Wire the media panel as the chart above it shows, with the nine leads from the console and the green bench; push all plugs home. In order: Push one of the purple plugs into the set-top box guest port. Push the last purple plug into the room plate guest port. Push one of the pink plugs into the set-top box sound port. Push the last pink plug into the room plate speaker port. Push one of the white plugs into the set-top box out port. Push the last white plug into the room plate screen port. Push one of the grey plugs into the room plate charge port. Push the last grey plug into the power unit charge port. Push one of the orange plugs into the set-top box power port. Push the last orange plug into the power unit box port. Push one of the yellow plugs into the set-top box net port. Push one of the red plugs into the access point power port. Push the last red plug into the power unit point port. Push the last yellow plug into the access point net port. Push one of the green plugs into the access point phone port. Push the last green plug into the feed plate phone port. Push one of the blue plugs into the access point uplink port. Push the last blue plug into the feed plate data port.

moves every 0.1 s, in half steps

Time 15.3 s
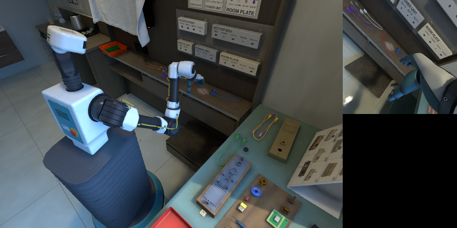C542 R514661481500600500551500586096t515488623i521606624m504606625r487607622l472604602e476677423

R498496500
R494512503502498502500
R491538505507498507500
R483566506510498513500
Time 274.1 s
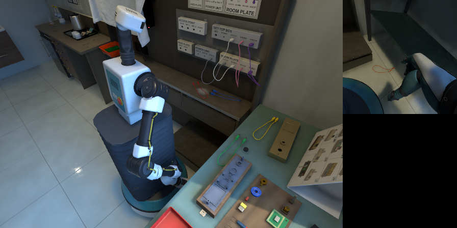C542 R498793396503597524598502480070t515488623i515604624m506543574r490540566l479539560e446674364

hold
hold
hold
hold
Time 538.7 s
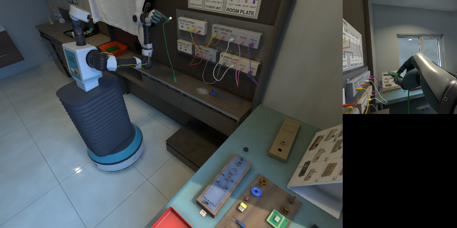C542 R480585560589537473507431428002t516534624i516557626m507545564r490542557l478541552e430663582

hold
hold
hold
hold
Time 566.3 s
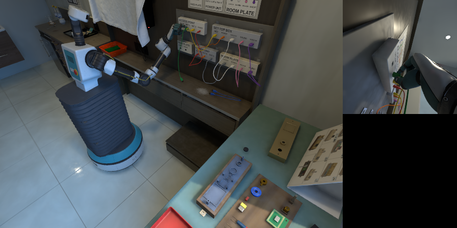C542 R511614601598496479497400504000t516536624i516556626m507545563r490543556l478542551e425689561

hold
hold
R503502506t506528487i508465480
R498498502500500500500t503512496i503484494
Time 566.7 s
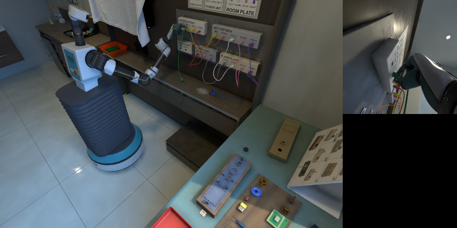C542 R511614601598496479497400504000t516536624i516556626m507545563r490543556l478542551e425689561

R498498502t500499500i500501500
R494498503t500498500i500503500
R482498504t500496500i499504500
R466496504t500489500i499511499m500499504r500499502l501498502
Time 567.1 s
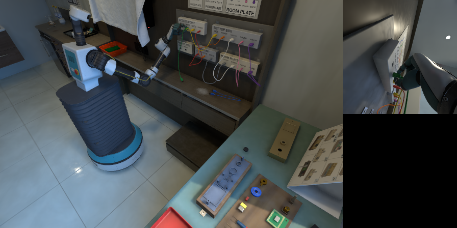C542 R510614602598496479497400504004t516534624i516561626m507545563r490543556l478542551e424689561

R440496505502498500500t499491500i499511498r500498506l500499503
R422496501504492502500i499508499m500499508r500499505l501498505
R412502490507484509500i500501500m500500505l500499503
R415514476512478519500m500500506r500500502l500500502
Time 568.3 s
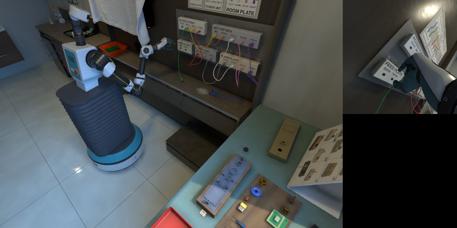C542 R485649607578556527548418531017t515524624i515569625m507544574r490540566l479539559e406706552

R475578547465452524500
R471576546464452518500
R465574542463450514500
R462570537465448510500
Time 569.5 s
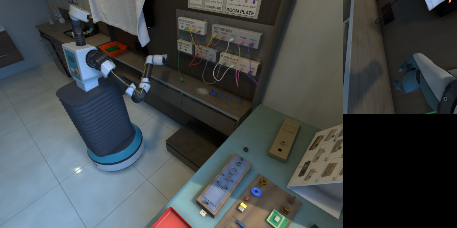C542 R469692615537584539475468591017t515524624i515569625m507544574r490540566l478539559e422690513

R517514472497480492500
hold
hold
hold
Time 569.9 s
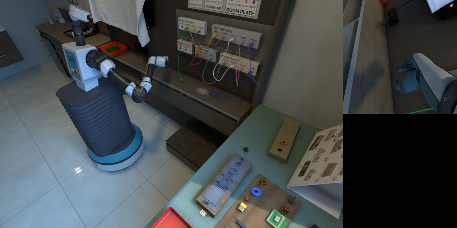C542 R471693613537583541469469590017t515524624i515569625m507544574r490540566l478539559e425683506

hold
hold
R500496500
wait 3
Rt500499501i500501501m500500501
Rt500492502i501511502m499501512
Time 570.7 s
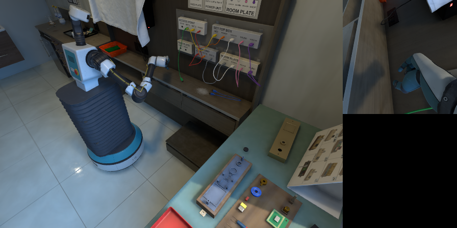C542 R471693613537584541470469590017t515524624i515570625m507544574r490540566l478539559e425683506

Rt500479502i503523502m498509532
Rt500470499i506530499m497542547
Rt500472497i506525497m500557537
Ri506513497m502544518
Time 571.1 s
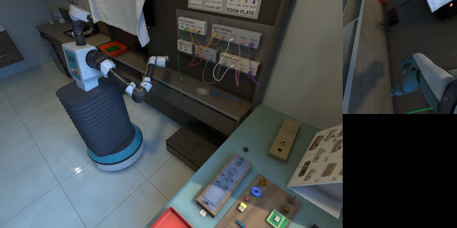C542 R471693613537584541470469590080t515495625i520601626m504580624r490540566l478539559e425683506

Rm503527501
Rm501511499
hold
R498490500i500502499
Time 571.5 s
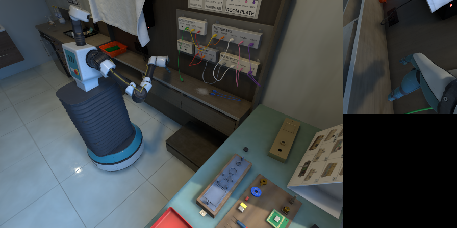C542 R471693613537584541470469590096t515488623i524604625m506606625r490540566l478539559e425683506

R498474500e498484502
R496454500e495470507
R496440498e491462509
R496446498e491464511
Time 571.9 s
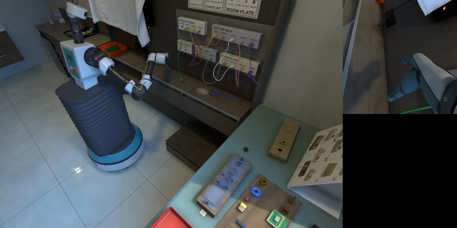C542 R471685613537583541470469590096t515488623i523601626m506606625r490540566l478539559e424678507

R498454500e489468513
R498460502e487470514
R498468502e483472512
R496484500e487482508
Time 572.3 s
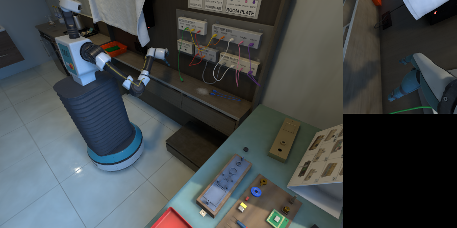C542 R471677613537583541470469590096t515488623i523601626m506606625r490540566l478539559e422672510

hold
R498502500
hold
R498494500
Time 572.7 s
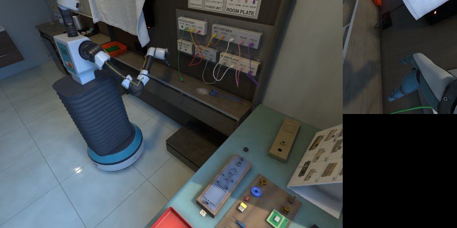C542 R471677613537584541470469590096t515488623i523601626m506606625r490540566l478539559e421672511

hold
R496500500502494496500t500510502i500492500m500489500
R496510502507480489500t500512502i500491500m500488500
R492528503512468483500t500514501i500491500m500489500
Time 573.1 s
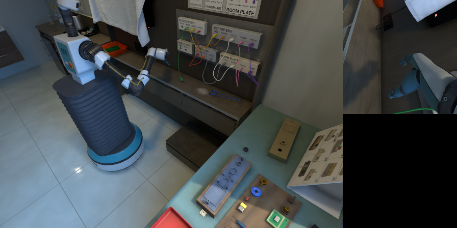C542 R471678613537582545463469588085t515496625i523594626m506597625r490540566l478539559e421671510

R484548500518460478500t500510500i500492499m500488500
R479566490521458473500t500509500i500491500m500488500
R483584474519462470500t500510500i500490500m500488500
R501588454512470462500t500510500i500489500m500488500
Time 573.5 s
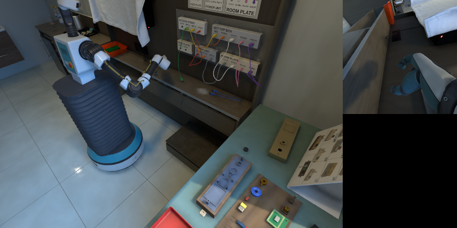C542 R468689613535570562439467572063t515507625i523585626m506585626r490540566l478539559e419670503

R529580436505478457500t500508500i500489500m500488500
R558560425499486452500t500509500i500488500m500489500
R579538420492492451500t500509500i500494500m500494500
R586520422490496451500t500501499m500498499
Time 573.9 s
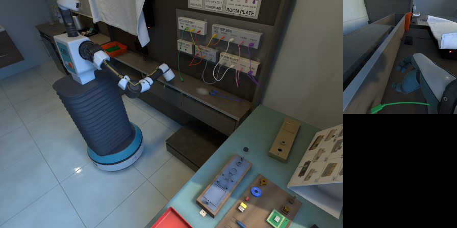C542 R479705597547555569421491561035t515520625i523570626m506570626r490540566l478539559e420664497

R579506431491496459500t501513497i500492498m500492498r500500499l501500499
R559498449492498469500t500503499i500497499m500499499r500500501l501500500
R529494475t501514497i499493498m500494498r500500499l500500499
R507496493t499498501i500503501m500503501r500500501l500500501
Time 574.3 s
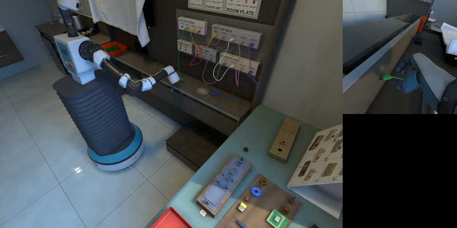C542 R492706587557546568421511560024t516527623i523565625m506566624r490540566l479539559e422659495

R498496500500500498500
hold
hold
Rm500501500
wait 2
R496496500
hold
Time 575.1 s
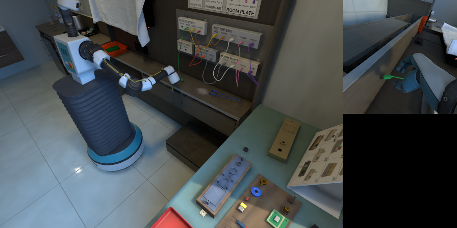C542 R492706587558546567421512560028t515525624i523568626m506569625r490540566l479539560e422659495

hold
R503502508500502500500
R510510515
R517518522502504500500
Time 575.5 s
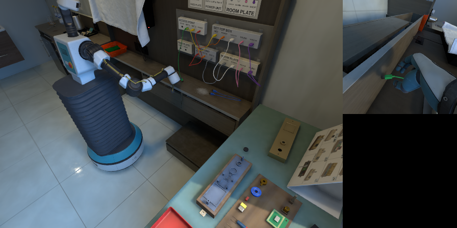C542 R493707588558546567421512560028t515525624i523568626m506569625r490540566l479539560e422662497

R519522524502504498500
R517520524502504498500
R515516522
R512510517
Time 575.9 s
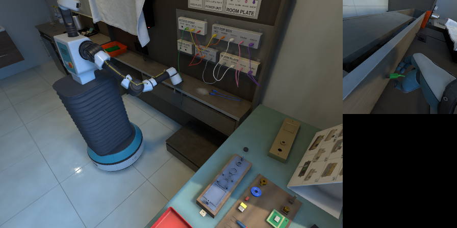C542 R498712593560545566423512562028t515525624i523568626m506569625r490540566l479539560e421669506

R507506511500502500500
hold
hold
hold
hold
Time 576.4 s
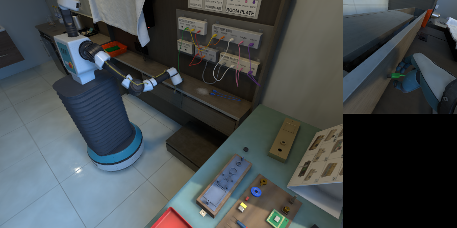C542 R499713594561545566423512563028t515525624i523568626m506569625r490540566l479539560e421670509

R498496500t500505500i500495500m500495500
hold
Ri500494500m500495500
Rt500504500i500494500m500495500
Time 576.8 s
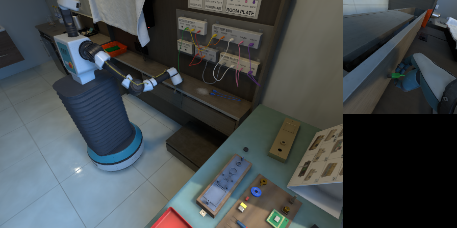C542 R499713594561545566423512563019t515530624i523563626m506564625r490540566l479539560e422670509

Ri500494500m500495500
Rt500504500i500494500m500495500
Rt500504500i500494500m500495500
Rt500502500i500494500m500495500
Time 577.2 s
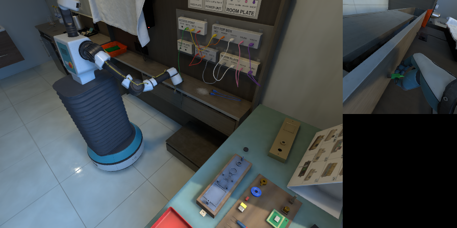C542 R499713594561545566423512563009t515533625i524556626m506558626r490540566l479539560e421670509

Rt500504499i500497499m500498499
Rt501513496i499495497m500496497r500500498l500501498
Rt503522492i498492495m499493495r500500497l501500497
Rt503523491i497490495m499491495r500500497l501500497
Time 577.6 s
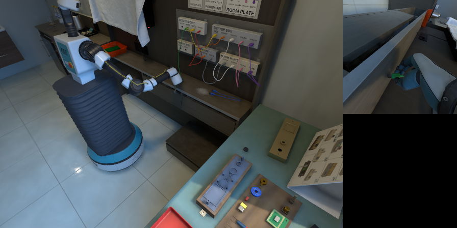C542 R499713594561545566423512563006t514534624i524555625m506557625r490540565l479539558e422670509

R496494500i497489496m499490496r500500497l501500497
R496488500r500500497
R496480498r500500497l500500498
R495466494t503521492i498487495r500500497l500500498
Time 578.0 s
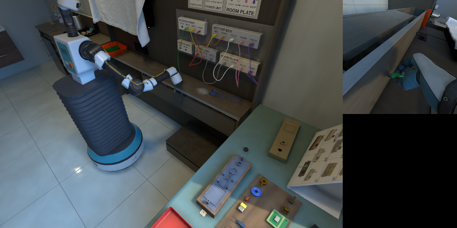C542 R499711594561545566423511563005t515535624i523555626m505556625r490540561l479539555e422670508

R491456493
R489456491t503522492m500490495r500501497l500501498
R489462491
R491476495
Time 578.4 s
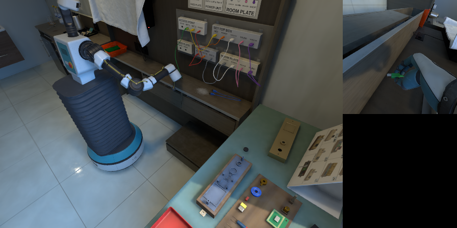C542 R497704592561545566423512563005t515535624i524555626m505556625r491541558l479540552e423665502

R496488498r499501499l500501499
hold
hold
Rr500501499l500501499
hold
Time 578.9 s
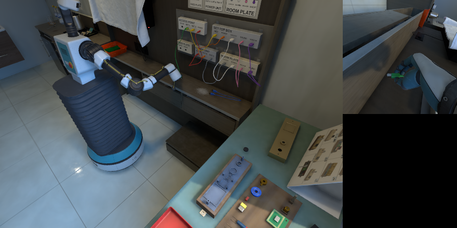C542 R497703592561545566423512563005t515535624i524555626m505556625r490541557l478541552e423664501

R483494512496498504500
R459496533489494511500
R438496555480496520500
R428494571473502529500
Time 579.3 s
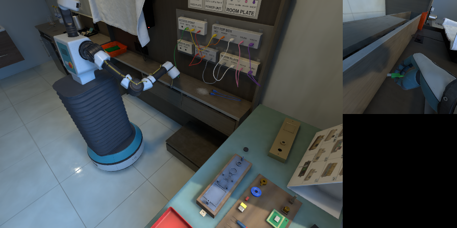C542 R490704598555554564421510560005t515535624i524555626m505556625r490542556l478542551e422668505

R435490570470516534500
R454484560471534531500
R475484545475546527500
R492484535481554524500
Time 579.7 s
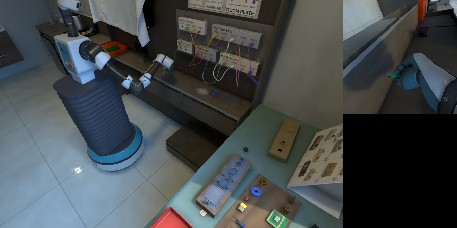C542 R480703610551576540432506573005t515535624i524555626m505556625r490542556l478542551e417679522

R503486526486558522500
R506486521492562521500
R510490517496562519500
R512492515500564516500
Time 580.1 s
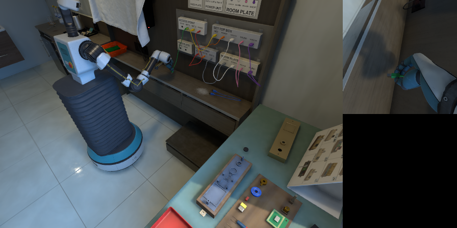C542 R481701613550585516462504593005t515535624i524555626m505556625r490542556l478542551e412684536

R512496513502564514500
R513498511504562514500
R513500509505562511500
R515504506507562509500
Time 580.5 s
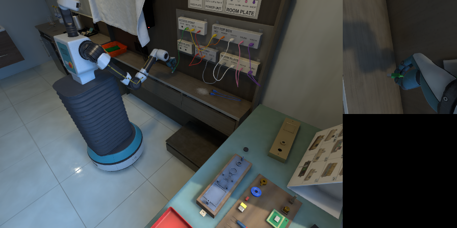C542 R485701615541591495511500599005t515535624i524555626m505556625r490542556l478542551e407686548

R513506507507564507500
R515506504507564505500
R512508503508564503500
R512508501508564499500
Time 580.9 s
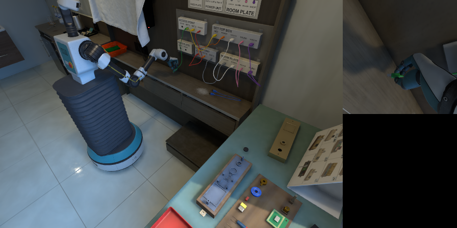C542 R487703616531594484554496584005t515535624i525555626m505556625r490542556l478542551e403687557

R512510499507562493500
R512508499507562489500
R510504497506562485500
R510500497506560479500
